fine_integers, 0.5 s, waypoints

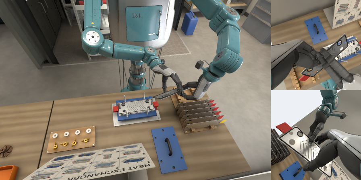R 513 70 210, 69 14 -71, 63 35 69, 87, tips 15 -4 124, 24 98 125, 7 98 125. L 526 109 225, -61 -43 -66, -72 -4 69, 0, tips 15 -44 124, 23 -58 125, 6 -56 124. Base. Camera 885 -176 733, -61 11 -79, 16 99 2
51332,6981,21029,13504,20897,7176,8693,1536,-423,12439,2393,9760,12536,655,9781,12526,52559,10850,22527,18057,-14397,-2905,0,1532,-4365,12351,2288,-5770,12496,593,-5611,12430,0,0,0

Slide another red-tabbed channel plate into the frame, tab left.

51340,6957,21010,13438,20878,7123,6942,1542,551,12444,2393,8860,12536,655,8981,12526,52542,10840,22575,18051,-14393,-2905,0,1578,-5859,11745,2178,-5014,12225,544,-5087,12173,-16,-52,-3
